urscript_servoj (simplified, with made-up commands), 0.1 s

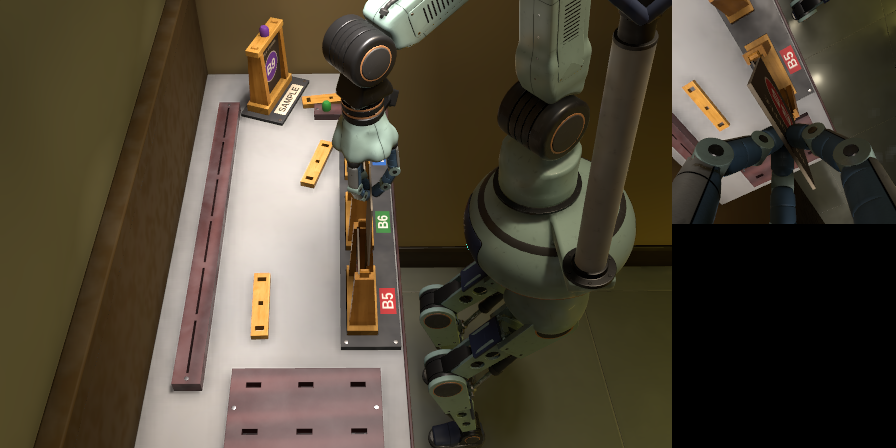R joints -33 -5 110 -1 71 -89, 289 198 318, -8 2 -100, -54 84 6, 1, tips 0 -8 147, 9 5 148, -7 3 146. Torso joints 269. Base. Camera 336 952 1095, 0 -66 -75, -100 0 -1
servoj([-0.5823, -0.0826, 1.9248, -0.0214, 1.2317, -1.5528])
rq_move(253)
set_thumb([0.000, -0.008, 0.147])
set_index([0.009, 0.005, 0.148])
set_middle([-0.007, 0.003, 0.146])
set_torso([0.269])
set_base([0.000, 0.000, 0.0000])

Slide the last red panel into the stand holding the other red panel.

servoj([-0.5790, -0.0776, 1.9195, -0.0160, 1.2394, -1.5578])
rq_move(255)
set_thumb([0.000, -0.003, 0.145])
set_index([-0.001, -0.003, 0.142])
set_middle([-0.001, 0.002, 0.143])
